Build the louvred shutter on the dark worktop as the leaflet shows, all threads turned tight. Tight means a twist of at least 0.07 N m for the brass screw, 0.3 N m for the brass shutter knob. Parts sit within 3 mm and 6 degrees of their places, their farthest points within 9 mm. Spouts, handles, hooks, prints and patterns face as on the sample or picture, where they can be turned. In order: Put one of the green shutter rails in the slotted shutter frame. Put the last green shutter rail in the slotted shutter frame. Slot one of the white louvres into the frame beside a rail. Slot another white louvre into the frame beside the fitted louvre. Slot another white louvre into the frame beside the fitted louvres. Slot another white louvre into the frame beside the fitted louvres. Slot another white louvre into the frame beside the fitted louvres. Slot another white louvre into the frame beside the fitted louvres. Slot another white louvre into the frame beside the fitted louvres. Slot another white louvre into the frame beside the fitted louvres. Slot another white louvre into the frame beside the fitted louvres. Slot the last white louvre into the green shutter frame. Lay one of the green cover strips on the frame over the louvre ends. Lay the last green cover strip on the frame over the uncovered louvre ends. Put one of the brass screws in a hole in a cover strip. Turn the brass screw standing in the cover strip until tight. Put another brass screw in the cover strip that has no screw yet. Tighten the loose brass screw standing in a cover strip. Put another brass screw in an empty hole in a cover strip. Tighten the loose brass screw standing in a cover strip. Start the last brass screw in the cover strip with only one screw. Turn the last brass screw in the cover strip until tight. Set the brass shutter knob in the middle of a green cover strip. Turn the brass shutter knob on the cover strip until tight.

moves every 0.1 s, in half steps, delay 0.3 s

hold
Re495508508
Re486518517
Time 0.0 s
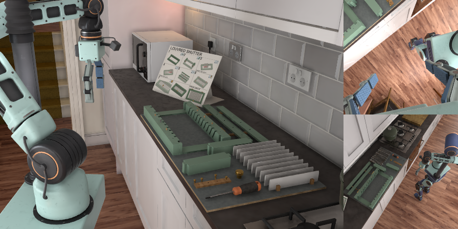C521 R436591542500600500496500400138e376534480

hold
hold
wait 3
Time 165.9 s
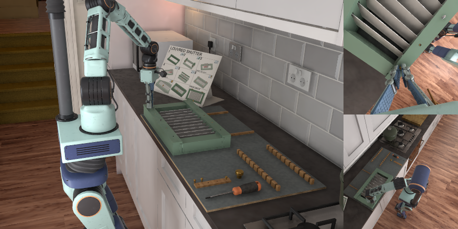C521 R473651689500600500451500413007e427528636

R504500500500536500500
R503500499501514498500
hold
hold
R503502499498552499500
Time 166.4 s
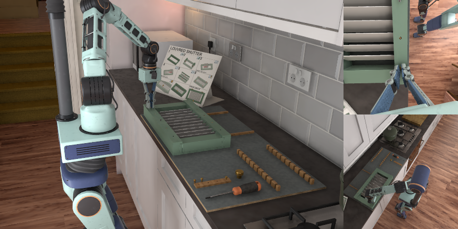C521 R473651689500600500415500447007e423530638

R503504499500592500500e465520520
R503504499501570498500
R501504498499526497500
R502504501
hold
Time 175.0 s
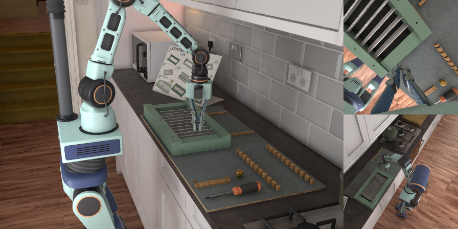C521 R526640603500600499600500494007e457516598

R500500631503444499500
R499500630502446501500
R499500630502446501500e516522551
R499500628502446501500
R500500631503446499500
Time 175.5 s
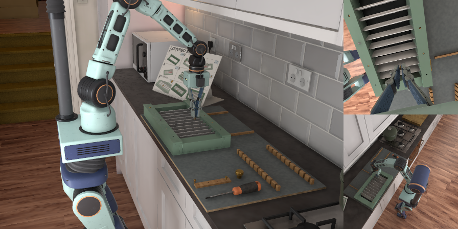C521 R525640639500600499589500545007e460520609

R500500631501446498500
R499500630501446498500
R498500631502446501500
R499500628502448501500e523552561
R499504616503452499500e519554559
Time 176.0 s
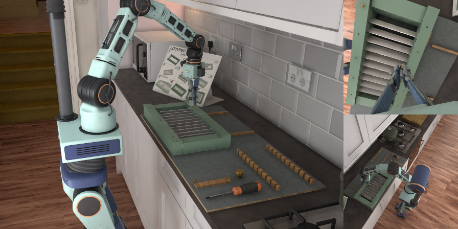C521 R525639675500600499555501583007e466529624

R499510598503458499500
R500514570503470499500
R502518544503482499500
R501516521502492501500
R500512504
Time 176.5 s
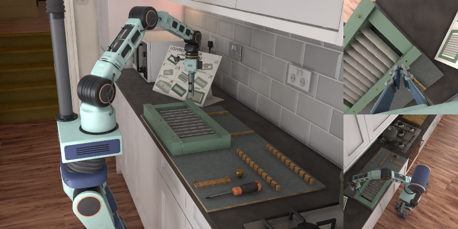C521 R524641703500600499517501599007e472544639

hold
hold
hold
hold
R500504500
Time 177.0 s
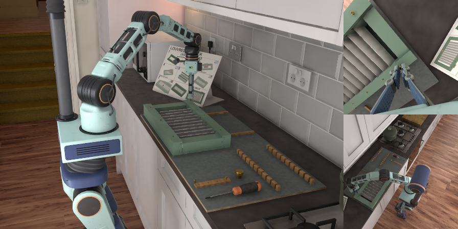C521 R524644706500600500513500599007e473546640

R502508501
R503512499
R503512499
R500514500501500498500
R500512500
R500508500
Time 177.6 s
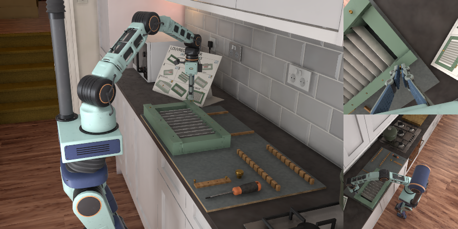C521 R524646706500600500513500599007e474547641

R500506500
hold
R500502500
hold
hold
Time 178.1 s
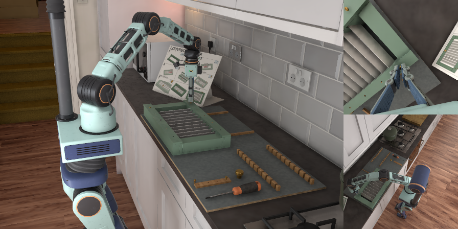C521 R524648706501600500513500599007e474548641

R501502498
R501504498
R501508498
R500510500
R500508500
R500504500
hold
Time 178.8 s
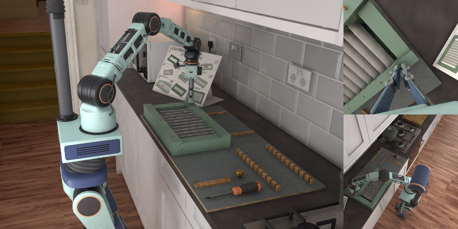C521 R525650706501600500513500599007e474548641

hold
R500502500500518500500
R500502500500540500500
R500502500500562500500
R500502500500578500500
R500500500500586500500e479504519
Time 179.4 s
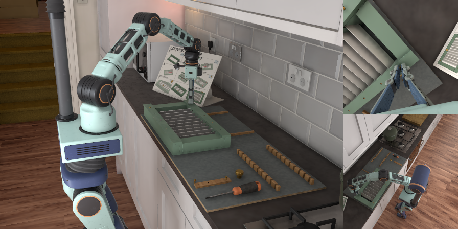C521 R524650706500600500527499596007e473548641

R500500500500584500500
R500500500500570500500
R500498500500550500510
R500498500498526499506
hold
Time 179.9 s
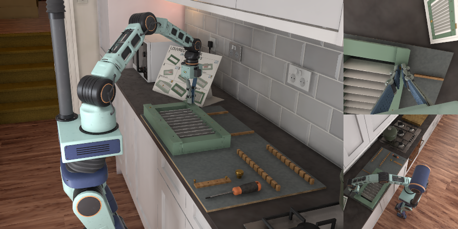C521 R524650706500600500582500557007e469549645

R502500501500500500500
hold
hold
hold
R500504500
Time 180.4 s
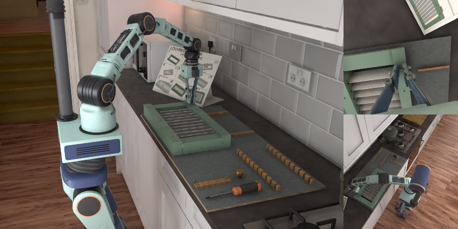C521 R525650706500600500590500543013e469549646

R500508500
hold
hold
R500502500
hold
R502500501
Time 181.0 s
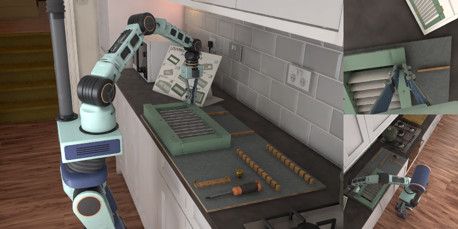C521 R525651706500600500590500543013e469550646

R505498503
R505496507
R499496515
R492496516
R486496509
R488496496
R498500483
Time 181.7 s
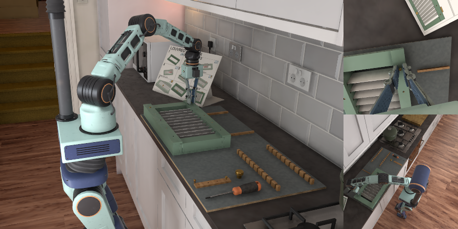C521 R524651707500600499590501543013e469551647

R507500479
R508500471
R511498479
R514498491
R511500505
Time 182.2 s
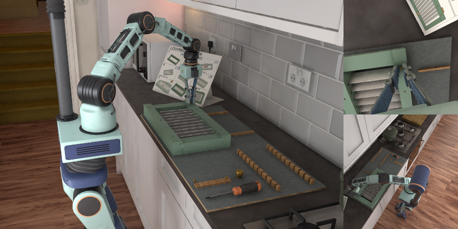C521 R524650705501600500590499543014e468548645

R501502516
R494502524
R492502529
R489502521
R486500509
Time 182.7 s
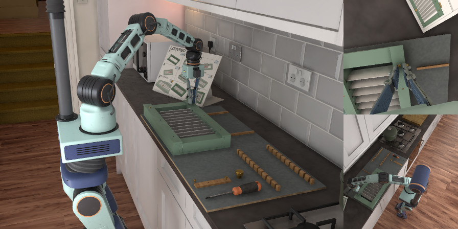C521 R525650706500600499590501543014e470550646

R489500495
R498500483
R507500479
R509500473
R511500479
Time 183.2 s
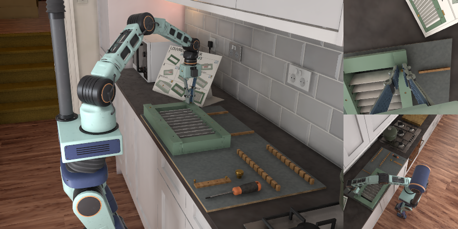C521 R523650707501600500590499543014e468549646

R513500493
R510500507
R501500516
R495500522
R493500528
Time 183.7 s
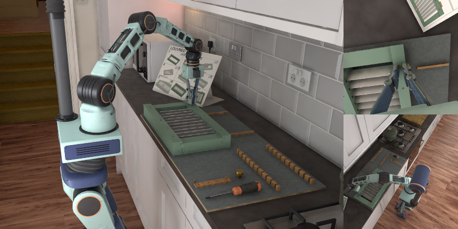C521 R526650704500600500590500543014e470549645

R489500521
R486500509
R488500496
R498500483
R507500479
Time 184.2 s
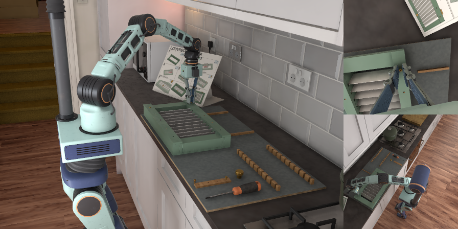C521 R523650708500600499590500543013e469550646

R509500473e496492494
R510500480
R514500491
R512500504
R501500516
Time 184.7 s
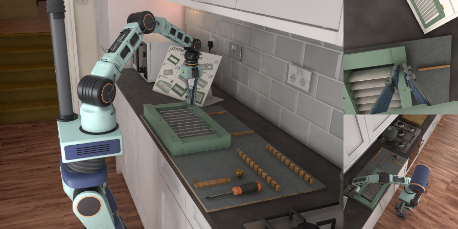C521 R525650704500600500590500543013e468548645

R494500524
R493500528
R489500521
R486500509
R489500495
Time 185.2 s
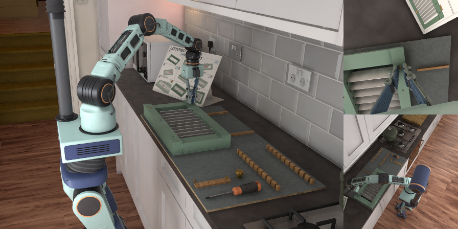C521 R525650707500600499590501543014e469551647

R500498482
R507498477
R507500472
R510500480
R514500491
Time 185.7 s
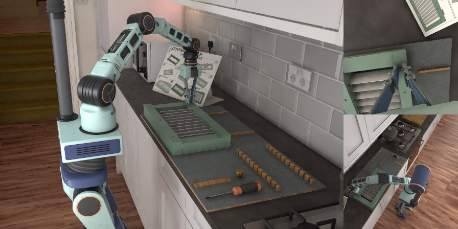C521 R524650706500600500590499543014e468548645

R511500505
R501500516
R494500517
R492500512
R494500504
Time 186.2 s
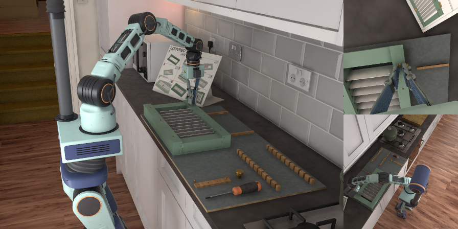C521 R526650704500600499590500543014e469549645

hold
hold
hold
R504502500
R507502504
R502502510
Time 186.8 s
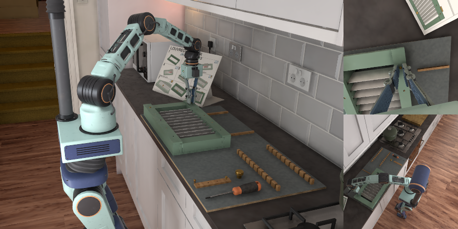C521 R524650706500600500590500543013e469549646

R495500518
R488500514
R486500502
R493500487
R505498482
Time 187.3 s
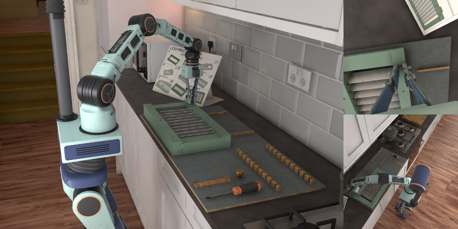C521 R524650707500600499590500543013e469551647

R508498475
R508500475
R512500486
R514500498
R507500513
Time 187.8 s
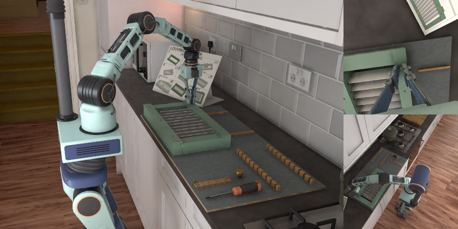C521 R525650704500600500590499543014e468547644

R495500518
R492500516
R492500507
hold
hold
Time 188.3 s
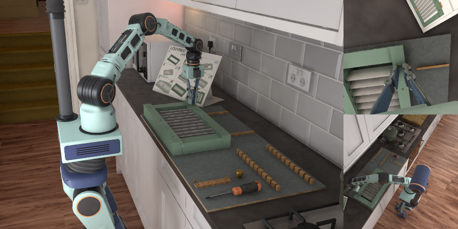C521 R525650705500600499590500543014e470550645

hold
R500502500500500500503
hold
R499504502
R499504502
R499504502
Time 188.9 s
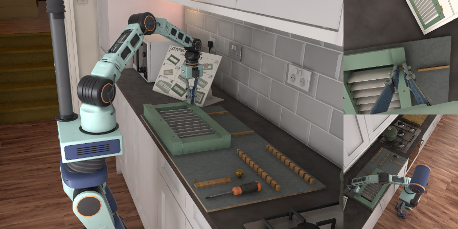C521 R525651705500600500590500543016e469549645

R499504502500500500492
R499506502500500500492
R499506502500500500492
R500504500500500500491
hold
hold
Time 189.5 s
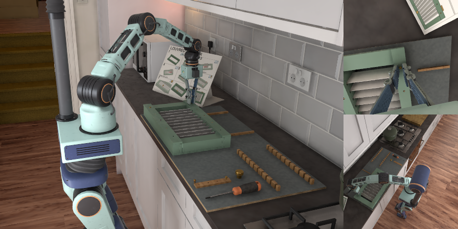C521 R524651706500600500590500543008e469549646

hold
hold
R500504500500504500500
R500504500500524500500
R500504500500548500500
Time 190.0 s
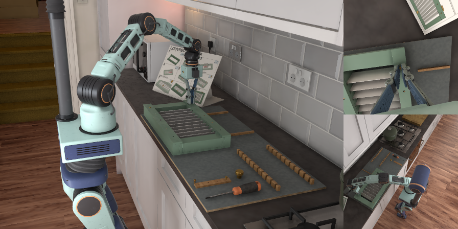C521 R524651706500600500590500543008e469549645

R500504500501578498500e480506517
R500502500501600498500
R502502501501610498500
R502502501501612498500
R502502501501612498500
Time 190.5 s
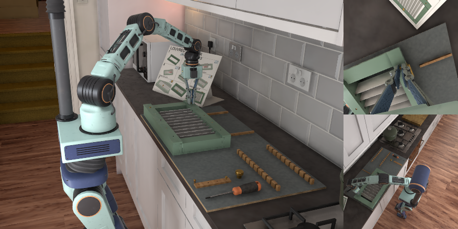C521 R524651706500600500600500500008e466550648

R502502501501614498500e476512521
R503502499501614498500
R500502500501614498500
R501502498500614500500
R498502499500614500500
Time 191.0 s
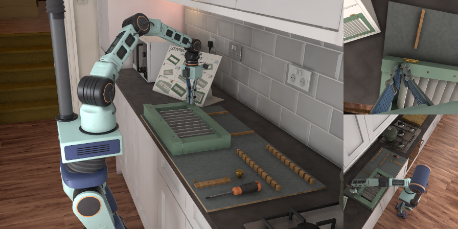C521 R524651706500600500551500414008e460553653

R500500500500612500500
R502500501501612498500e478520520
R502500501500614500500
R500500500499608497500
R499500502499588497500
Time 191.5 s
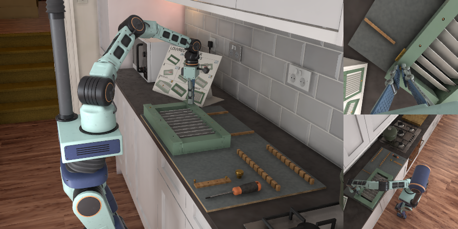C521 R524651706500600500451500413008e456557657

R501500503501566498500
R501500503502536501500
hold
R502500501500504500500
hold
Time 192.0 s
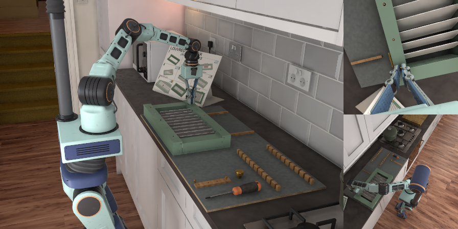C521 R524651705500600500404500473008e453560659

hold
R502502501501550498500
R499502502501590498500e484516514
R501502503501568498500
hold
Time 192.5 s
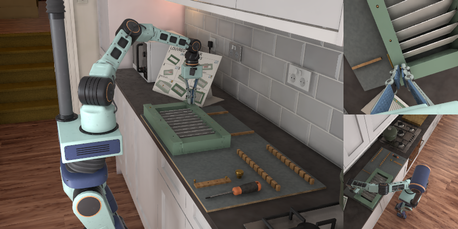C521 R524651705500600500401500489007e453560660

hold
R502502501500502500500
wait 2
R502502501500550500500
R502502501501590498500
R502502501501566498500
